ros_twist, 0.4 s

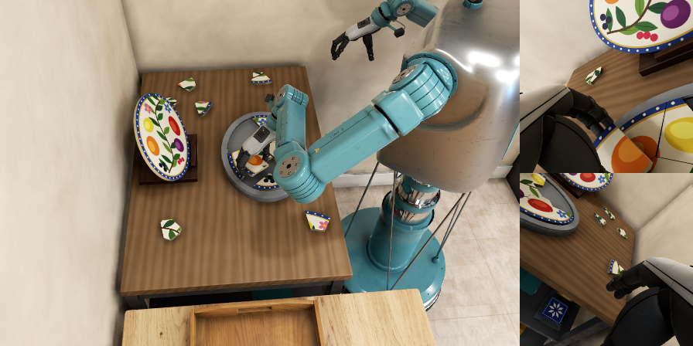R 366 -165 154, 0 0 -100, 85 52 0, 96, tips 15 -12 123, 21 106 124, 4 106 125. L 406 330 65, 1 6 -100, -26 -96 -6, 64, tips 15 -5 125, 24 -84 126, 6 -83 125. Base. Camera -90 1035 1107, 35 -52 -78, -82 -57 2

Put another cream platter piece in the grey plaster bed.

right_twist: {linear: {x: 0.000, y: 0.000, z: 0.000}, angular: {x: 0.00, y: 0.00, z: 0.00}}
right_gripper: {position: 0.096}
right_thumb: {thumb_x: 0.000, thumb_y: 0.000, thumb_z: 0.000}
right_index: {index_x: 0.000, index_y: 0.000, index_z: 0.000}
right_middle: {middle_x: 0.000, middle_y: 0.000, middle_z: 0.000}
left_twist: {linear: {x: -0.017, y: 0.029, z: -0.016}, angular: {x: 0.00, y: -0.02, z: 0.15}}
left_gripper: {position: 0.049}
left_thumb: {thumb_x: 0.000, thumb_y: 0.000, thumb_z: 0.000}
left_index: {index_x: 0.000, index_y: 0.000, index_z: 0.000}
left_middle: {middle_x: 0.000, middle_y: 0.000, middle_z: 0.000}
cmd_vel: {linear: {x: 0.000, y: 0.000}, angular: {z: 0.000}}
